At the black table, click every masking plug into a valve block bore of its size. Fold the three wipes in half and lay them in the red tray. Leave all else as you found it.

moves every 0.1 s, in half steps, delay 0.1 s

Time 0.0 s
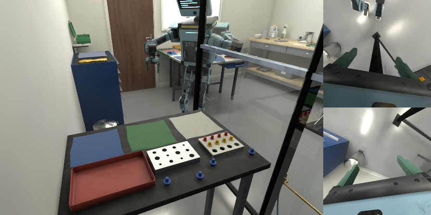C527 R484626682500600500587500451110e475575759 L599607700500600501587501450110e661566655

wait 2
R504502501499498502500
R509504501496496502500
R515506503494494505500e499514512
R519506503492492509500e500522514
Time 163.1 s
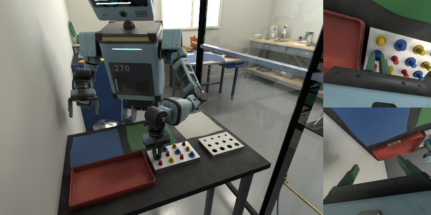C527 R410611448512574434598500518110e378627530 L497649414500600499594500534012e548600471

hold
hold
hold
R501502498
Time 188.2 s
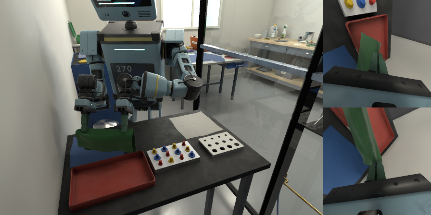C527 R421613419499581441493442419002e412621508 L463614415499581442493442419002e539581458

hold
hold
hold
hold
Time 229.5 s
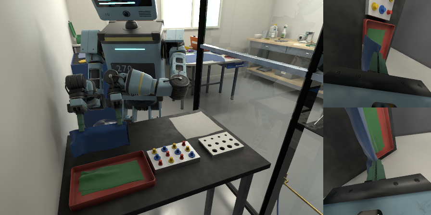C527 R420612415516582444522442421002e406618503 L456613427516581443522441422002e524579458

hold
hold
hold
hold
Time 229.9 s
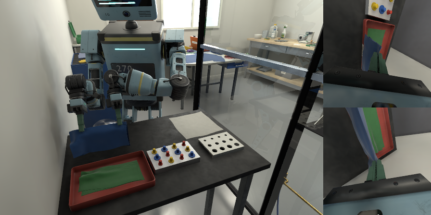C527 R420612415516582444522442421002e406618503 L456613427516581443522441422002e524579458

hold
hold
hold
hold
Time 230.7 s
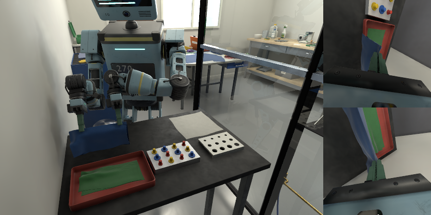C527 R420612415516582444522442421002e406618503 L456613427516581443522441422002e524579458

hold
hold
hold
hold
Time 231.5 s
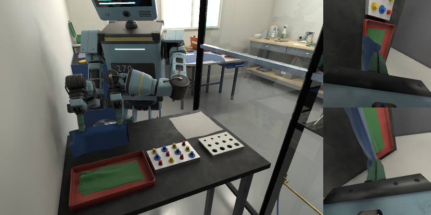C527 R420612415516582444522442421002e406618503 L456613427516581443522441422002e524579458

hold
hold
hold
hold
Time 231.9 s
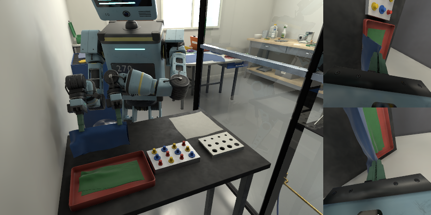C527 R420612415516582444522442421002e406618503 L456613427516581443522441422002e524579458

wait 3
R507500486496500499500 L506500487497500498500e506484495
R515500471494498498500 L514498473494498498500e512470489
R519500465492498497500 L519496465492496497500e517474490
R521500461492498497500 L521500461492496497500
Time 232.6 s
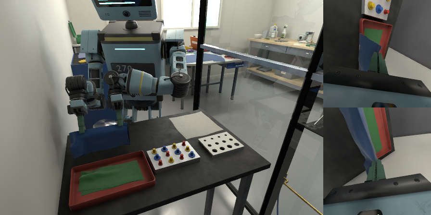C527 R422612411517580442522440423002e407617502 L458613424517579441522439424002e525576457

R524498458489496498500 L522498460489498498500
R523496455489496498500 L524496458489498498500
R524500454488496497500 L526498455489496498500
R525500452488496497500 L525498452491496496500
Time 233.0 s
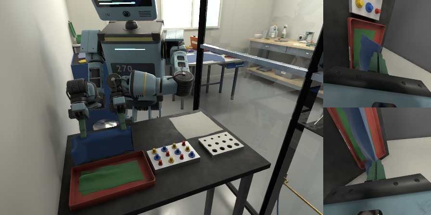C527 R427611402520575438523434428002e408615499 L463612415520574436522433429002e528574456

R528498449488496497500 L526498450489496495500
R529496447488498497500 L528498449488496497500
R529500447488498497500 L529498447488496497500
R529500447488496497500 L529498447488498497500
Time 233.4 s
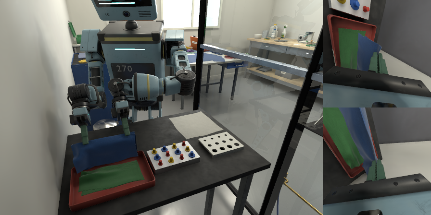C527 R433611391524569432522428434002e411612495 L469612404524568431523427435002e531573456

R527498443488496497500 L526500448488498497500
R524498444488498497500 L523500445488498497500e506490499
R522500442488500497500e496472473 L521500444491500496500e503494499
R522500442489500495500e484468470 L521500444491500496500e502504501
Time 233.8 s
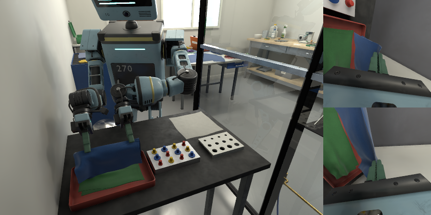C527 R439611379527563427522422441002e413607490 L474612392527562426521421442002e533572455

R518504445491500496500e488466468 L520504446491500496500
R518502445491500496500 L519502447489500498500
R520504446491500496500 L519504450491500499500
R519508450491500496500 L518508452492500497500
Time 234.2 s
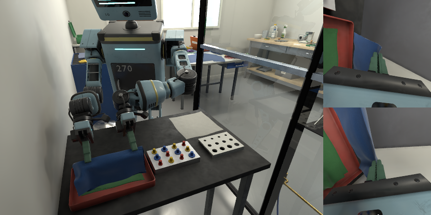C527 R443612366529557423519418447002e411599484 L479612380529556422519417448002e532572455

R516514458492500497500 L515516460492500497500
R511522466494500498500 L511522469494500498500
R507528478496500499500 L506530480
R503534488 L503534488498500499500
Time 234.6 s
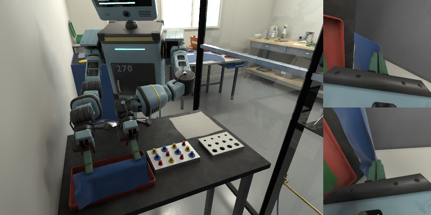C527 R447616358529552420518415451002e414590478 L482616372530552420518415451002e530573456

R502536494 L502536494
R502532497 L502532497
R501520498 L501520498
L500506500
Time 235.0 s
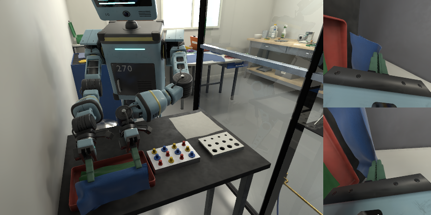C527 R447623357529552420518414451002e415586476 L482624371530552420518414452002e528577457

hold
hold
hold
hold
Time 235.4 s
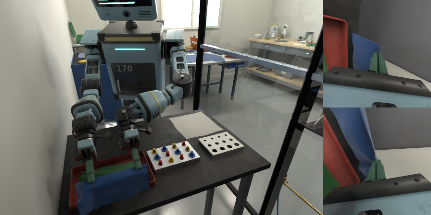C527 R447623357529552420518414451002e415585476 L482624371530552420518414452002e528577457

hold
L500498500
hold
L502498501
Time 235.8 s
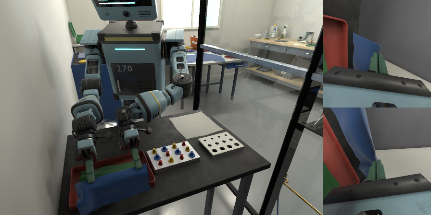C527 R447623357529552420518415451002e415585476 L482624371530552420518414452002e528577457

hold
hold
hold
hold
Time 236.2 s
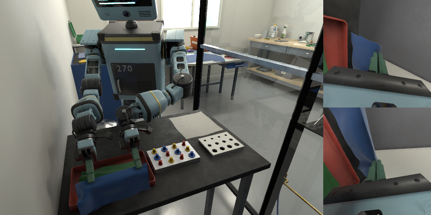C527 R447623357529552420518415451002e415585476 L482623371530552420518414452002e528577457

R500500500
hold
hold
hold
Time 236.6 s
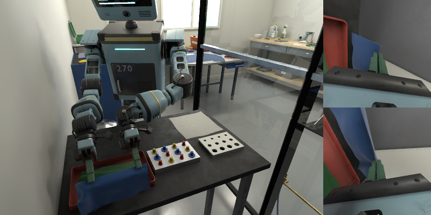C527 R447623357529552420518415451002e415585476 L482623371530552420518414452002e528577457

hold
hold
hold
hold
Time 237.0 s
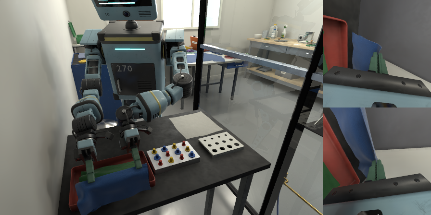C527 R447623357529552420518415451002e415585476 L482623371530552420518414452002e528577457

hold
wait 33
R497506508502500501500 L498506506502500501500
R495512514504500501500 L494512513506500502500
R492514519506500502500 L492514519508500503500
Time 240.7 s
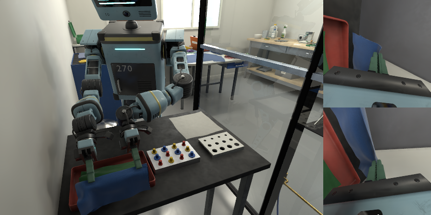C527 R447624358529553420519415450002e415586476 L482624372529553420518415451002e528577457

R491510520508500503500 L490512522508500503500
R492512523508500503500 L492512523508500503500
R490512525508500503500 L492512523508500503500
R489514527508500503500 L492512526508500503500e506498499
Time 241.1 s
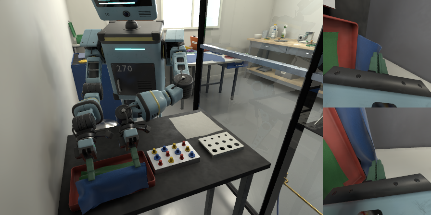C527 R445627362528558423520418446002e414592479 L480627376528558423520418446002e529579457

R489512527509500504500 L491512528508500503500
R492512526511500502500 L490512525509500504500
R493512524511500502500 L492514523512500503500
R492514523511500505500 L492514523512500503500
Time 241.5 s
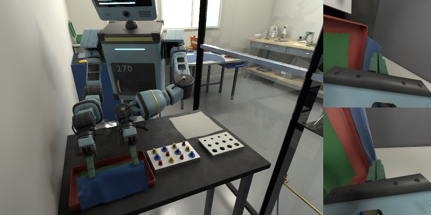C527 R443629368527564428522423440002e412598483 L478630382526564428522423440002e530579458

R490516525511500505500 L490514525512500503500
R492514523512500503500 L492514523511500505500
R493516522514500505500 L493516522513500506500
R494518520514500505500 L494518520514500505500
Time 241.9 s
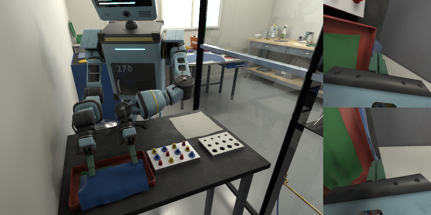C527 R441632373525570433524429434002e412601485 L476633387524570433524429434002e530580458

R495518518514500505500 L494520520514500505500
R493518517514500505500 L493518517514500505500
R494518515512500503500 L494518515512500503500
R494522515512500503500 L494520515512500503500
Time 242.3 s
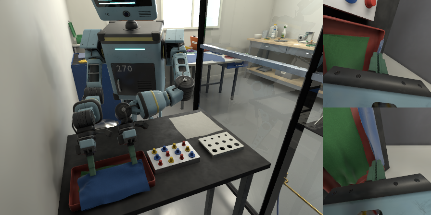C527 R440636377522577441527437427002e412601485 L475637391522578441527437427002e530582459

R493522517514500505500 L493522517513500506500
R493524517513500506500 L493524517513500506500
R494526515513500506500 L493528517514500505500
R496528517512500503500 L493528517512500503500
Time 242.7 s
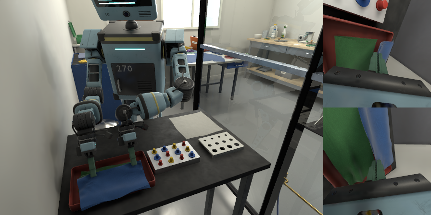C527 R438641380519583448529445422002e412600484 L473642395519583448529445422002e530583459

R495526518512500503500 L493528517511500505500
R494526520512500503500 L494526520511500505500
R493522522512500503500 L493522522511500505500
R493520522511500505500 L491520520512500503500
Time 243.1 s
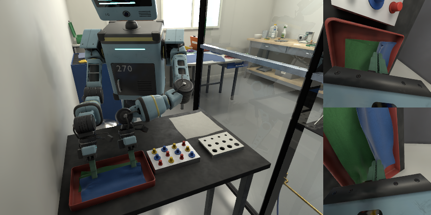C527 R437647384517588456530453417002e412600484 L472647399516588456531453417002e529586461

R492518523509500504500 L492520523512500503500
R492516523509500504500 L492516523509500504500
R490514525509500504500 L492512523508500503500e502502501
R492510523508500503500 L492510523508500503500e502500501
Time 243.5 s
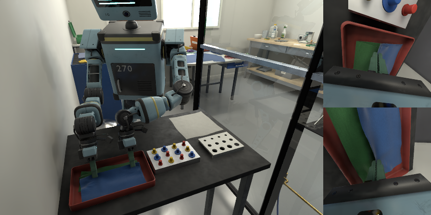C527 R435651389514592462532460414002e411601485 L470651404514592463532460414002e529588462

R492508523508500503500 L492508523508500503500
R492506523506500502500 L492506523506500502500
R494506520506500502500e489512509 L494504520506500502500
R497502512 L497502512
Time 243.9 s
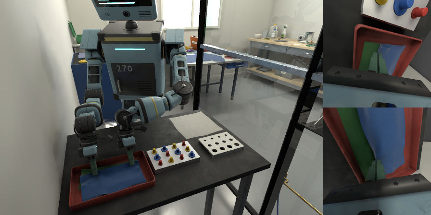C527 R433652394512593467532464412002e410604488 L468653408512594467532465412002e529589462

R498500503
hold
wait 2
R500500500500500500514 L499500502500500500514
hold
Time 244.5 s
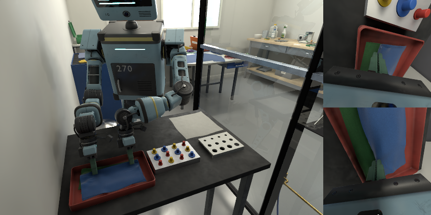C527 R433653395512594468532466412002e409605488 L468653409512594468533466412002e529589462

hold
hold
hold
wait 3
R499488504498500499500 L499488502498502499500
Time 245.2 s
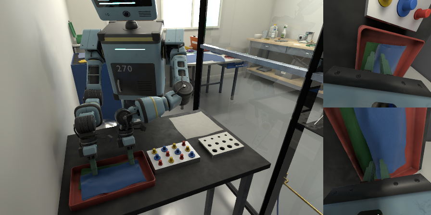C527 R433653395512594468532466412016e409605488 L468653410512594468533466412016e529589462

R497476508 L498476506496502499500
R495468511498500499500 L496468509496500499500
R495464511496498499536 L497464512496500499536
R495462514494500498500 L495460514494500498500
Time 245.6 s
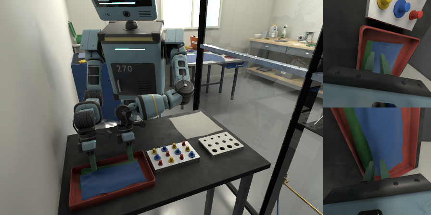C527 R432647397513593466532464412016e409607490 L467648411512593466532464412016e530588462

R494462515494500498500 L494462515493500496500
R493460517492500497500 L494462515493500496500
R493464514492500497500 L494464515494500498500
R494468513494500498500 L495468514494500498500
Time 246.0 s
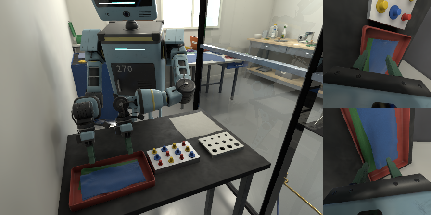C527 R431639400514591461532459415052e407611494 L466639414514591461531459414052e531586461

R498474511497500498500 L495474511494500498500
R498484506498500499500 L497484505
hold
hold
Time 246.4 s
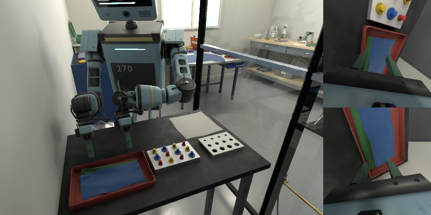C527 R430634402516590459531456416052e407612495 L465635416515590458531455416052e532584460

hold
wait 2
B497500506
B492501516
B487501528
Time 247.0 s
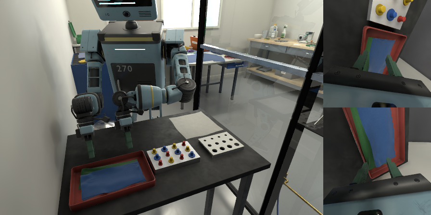C527 R432634402516590459532456416052e407612495 L467635417515590458532456416052e532584461

B482501539
B478501549
B474501558
B471501566
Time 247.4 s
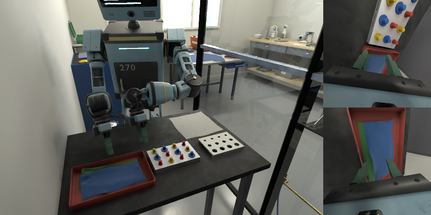C527 R452634408521590461543456421052e414612496 L485635426520590461542456421052e543584476

B468502572
B466502575
B464501578
L499500502 B464501579
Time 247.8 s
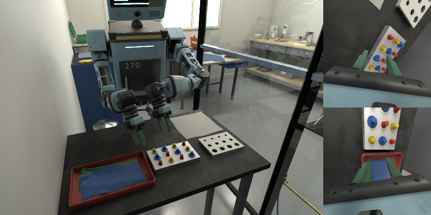C527 R485634423528590467559456432052e428612501 L513635448528590466558456432052e558584507

B465501577
B467501574
B469501570
B472501563
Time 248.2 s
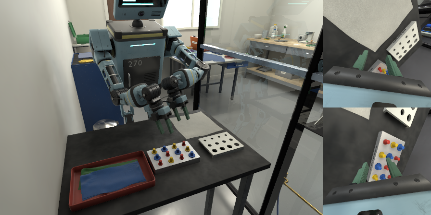C527 R515634446535590474573456447052e442612509 L536635477535590473572456447052e567584545

B475501555
B479501546
B484501536
B489501525
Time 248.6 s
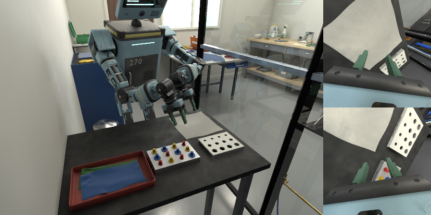C527 R531634465539590480580456459052e450612516 L548635499539590479580456459052e567584574

B494501513
hold
hold
hold
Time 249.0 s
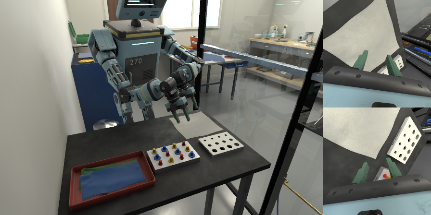C527 R535634470540590481581456462052e453612519 L550635504540590480581456462052e566584582

hold
hold
R499502504502506501500 L504502501502506501500
R499506509504510505500 L510506500504510505500
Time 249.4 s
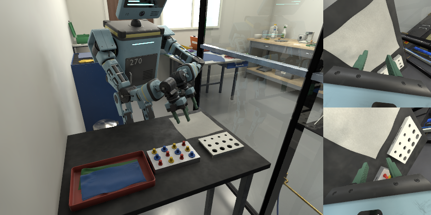C527 R535634469540590481581456462052e453612519 L550635504540590480581456461052e566584582

R500508514505514506500 L514508500505514506500
R499508516505516506500 L516510501505516506500
R498512518505518506500 L518510502504518508500
R497512519506520509500 L518510502506520509500
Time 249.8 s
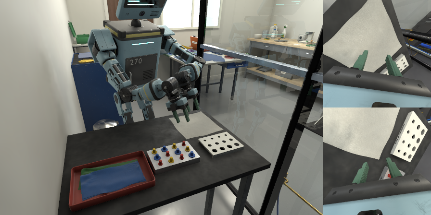C527 R534636472534592481578461451052e454612521 L553637504534592480578461451052e569584584

R498512521506522509500 L521510502507520507500
R500510522506522509500 L521512502507522507500
R499512523509522508500e508496506 L522514503508524510500
R498512525509524508500e505494496 L522512503508524510500
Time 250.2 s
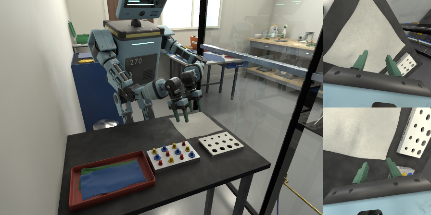C527 R534638477525595481571469437052e458612525 L557639505525595480571468437052e571583587

R496514524508524510500e509494501 L523512501508524510500
R496514524508524510500e513494509 L523512501508524510500
R498514525508524510500e511494505 L522512503508524510500
R500510524508524510500e509492497 L522510503508524510500
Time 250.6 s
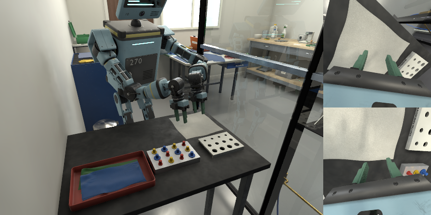C527 R533641482514598483561478424052e459611525 L562642505514597483560478423052e574582589

R500512522509524508500e507490493 L522512503509522508500
R500516522509522508500e506490492 L522516503509522508500
R504520522510520507500e509488497 L524522504510520507500
R509528523513518506500e512488496 L524530507513518506500
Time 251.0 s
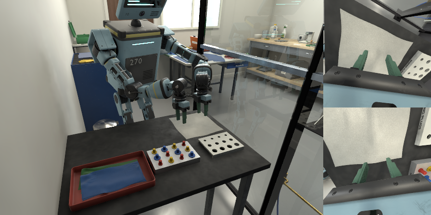C527 R533644487505599487548486413052e461608524 L567645506505599487547486413052e574581589

R512530518514514505500e512486493 L523532506513516506500
R512532515512512503500e513484495 L522530503512512503500
R513526513511512502500 L521526502511510502500
R511522512511510502500 L517522504511510502500
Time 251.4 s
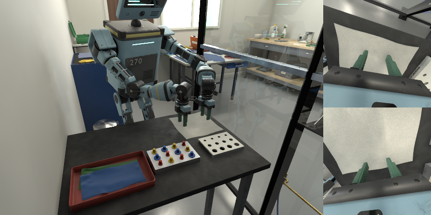C527 R535651491500600496538496408052e464605523 L572652507501600496538496408052e571582585

R506514509 L509516504506506502500
hold
hold
hold
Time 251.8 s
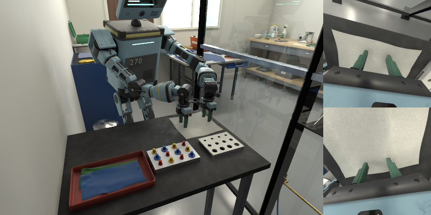C527 R537653492500600500535500406052e466603524 L574654507500600500535500406052e569582582

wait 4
L501500498
hold
hold
hold
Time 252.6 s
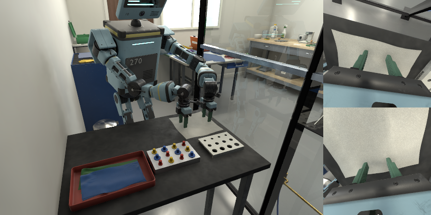C527 R536653492500600500535500406052e466603524 L574654507500600500535500406052e568582582

R500508500501502498500 L501506496
R497514501 L501512491500502500500
R497516501 L500514493
R500510500 L501510498
hold
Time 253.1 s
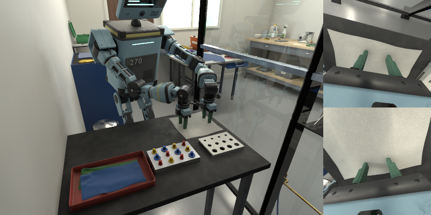C527 R536656492500600500534500406052e466604524 L575656506500600500534500406052e567583581

L500502500
hold
hold
hold
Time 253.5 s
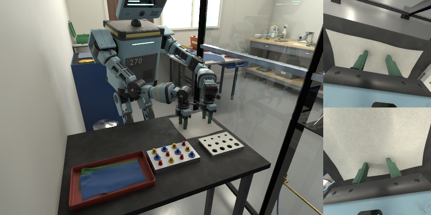C527 R536656492500600500534500406052e466604524 L575657506500600500534500406052e566583580

R500504500 L500504500
R500506500 L500506500
R500508500 L500508500
R500510500 L500508500
